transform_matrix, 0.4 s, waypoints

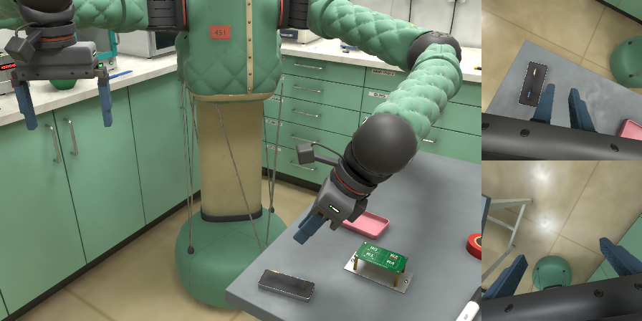R 852 -330 268, 0 0 -100, 0 -100 0, 110. L 949 49 86, -24 -44 -86, -88 47 0, 22. Camera 1519 -114 518, -89 9 -45, 10 100 -1
right matrix: 1.000 0.000 -0.002 0.852 0.000 -1.000 -0.001 -0.330 -0.002 0.001 -1.000 0.268; gripper: 0.110
left matrix: -0.403 -0.884 -0.236 0.949 -0.766 0.467 -0.443 0.049 0.502 0.002 -0.865 0.086; gripper: 0.022

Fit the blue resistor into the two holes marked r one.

right matrix: 1.000 0.000 -0.002 0.853 0.000 -1.000 -0.001 -0.330 -0.002 0.001 -1.000 0.267
left matrix: -0.408 -0.880 -0.241 0.998 -0.762 0.474 -0.440 0.033 0.502 0.004 -0.865 0.061
